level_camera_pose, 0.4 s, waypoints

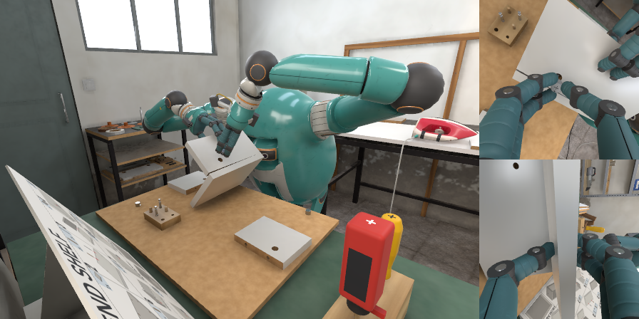R -67 197 742, 65 50 -58, 37 -87 -33, 11, tips 0 -12 142, 12 17 147, -12 17 147. L -45 189 656, -40 85 35, 26 -26 93, 4, tips 0 11 146, 12 -9 147, -12 -10 147. Base. Camera 391, -1 32 95, 100 3 0
R483549436565550442537413467011t500500500i500500500m500500500 L489547414460585535526474593004t500500500i500500500m500500500 B500500500

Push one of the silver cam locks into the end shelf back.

R483549436565549442537413468000t500524486i500476489m500477488 L489548414460585535526474593000t500495498i500503498m500505498
